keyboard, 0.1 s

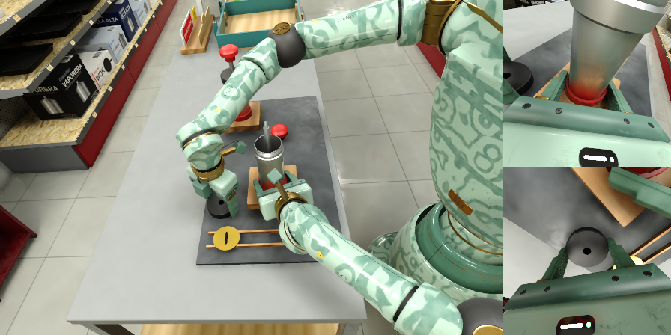R -148 598 440, 1 100 0, 79 0 -61, 71. L -21 577 482, -27 36 89, 96 0 29, 70. Base. Camera 1383, -9 73 67, 99 12 0

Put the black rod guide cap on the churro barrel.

R> r5 q1 x12 L> x11
